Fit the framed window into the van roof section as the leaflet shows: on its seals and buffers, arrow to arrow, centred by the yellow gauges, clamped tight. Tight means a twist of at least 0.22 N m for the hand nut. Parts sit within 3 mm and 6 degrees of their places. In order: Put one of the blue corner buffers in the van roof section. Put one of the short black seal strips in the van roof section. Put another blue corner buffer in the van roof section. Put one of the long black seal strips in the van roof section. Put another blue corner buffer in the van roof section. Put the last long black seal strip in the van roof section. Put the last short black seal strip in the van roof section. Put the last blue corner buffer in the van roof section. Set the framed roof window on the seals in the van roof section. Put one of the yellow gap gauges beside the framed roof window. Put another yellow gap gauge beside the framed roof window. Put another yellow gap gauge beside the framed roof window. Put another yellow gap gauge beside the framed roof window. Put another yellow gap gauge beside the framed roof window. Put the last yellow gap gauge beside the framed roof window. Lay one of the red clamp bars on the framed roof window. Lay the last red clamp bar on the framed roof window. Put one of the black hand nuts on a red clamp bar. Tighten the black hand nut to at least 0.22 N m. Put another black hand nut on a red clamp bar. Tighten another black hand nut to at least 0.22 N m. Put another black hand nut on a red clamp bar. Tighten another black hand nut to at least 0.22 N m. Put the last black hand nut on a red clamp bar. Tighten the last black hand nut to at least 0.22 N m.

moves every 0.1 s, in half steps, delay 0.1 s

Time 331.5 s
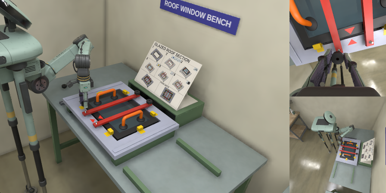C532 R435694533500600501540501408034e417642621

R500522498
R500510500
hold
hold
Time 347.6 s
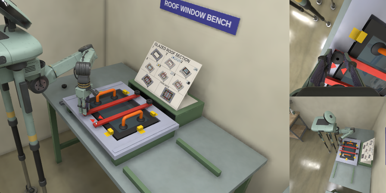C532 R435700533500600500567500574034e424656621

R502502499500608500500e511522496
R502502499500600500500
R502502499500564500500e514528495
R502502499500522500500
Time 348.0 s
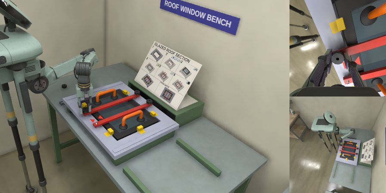C532 R435700533500600500597500526034e426662620

hold
hold
R500500500500500500500
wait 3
R502502499500452500510
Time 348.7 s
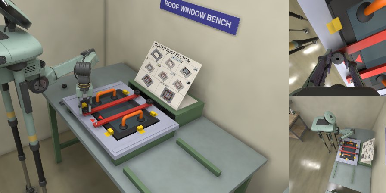C532 R435700533500600500597500524034e426662620

R502502499500406500500e480454507
R500500500500390500500
R498498500500390498500e472442506
R500500500500390500500e468440505
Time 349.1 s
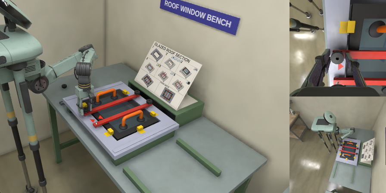C532 R435701533500600501553499585044e421651621

R500500500498392500500e479464503
R500500500498390500500e487482503
R500500500500392500500e498496501
R500500502500390500500e504508499
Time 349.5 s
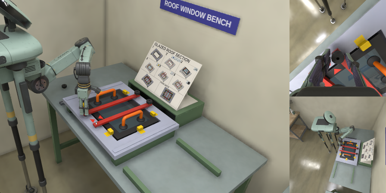C532 R435701533500600500485500599044e418645622

R500500500500390500500e500500500
R500500500500390500500e500500500
R500500500500390500500e498496500
R500500500500390500500e500500500
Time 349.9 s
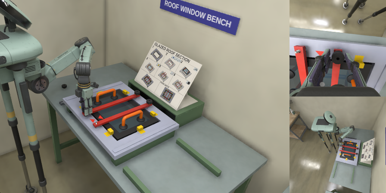C532 R435701533500600500417500556044e418646622

R500500500500388500500e506510499
R500500500500390500500e502502500
R500500500500392500500e498496500
R500500500500390500500e500500500
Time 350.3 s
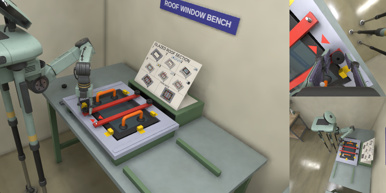C532 R435701533500600500406500466044e418646622

R500500500498388500500e496496501
R500500500500392500500e498496501
R500500500500390500500e504508499
R500500500500388500500e500500500
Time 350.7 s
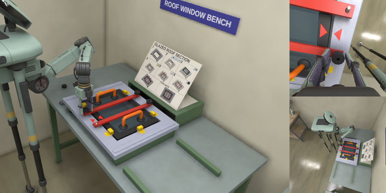C532 R435701533500600500462500408044e418646622

R500500500500390500500e502502499
R500500500500390500500e498496500
R500500500498390500500e498500500
R500500500500388500500e504508501
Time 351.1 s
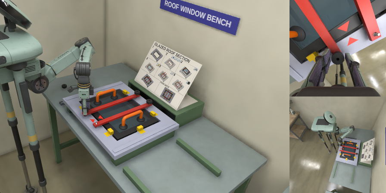C532 R436701533500600500534500406044e418645622

R500500500500392500500
R500500500500392500500e490482500
R500500500500408500484e496494501
R500500500500480500500
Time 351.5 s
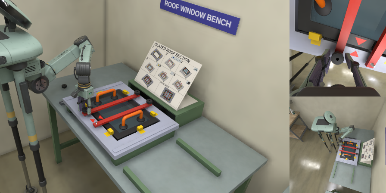C532 R435701533500600500591500460044e417644622

R500500500500564500500
R500500500500602500500
R502500500500610500500
R500502500500612500500e519538498
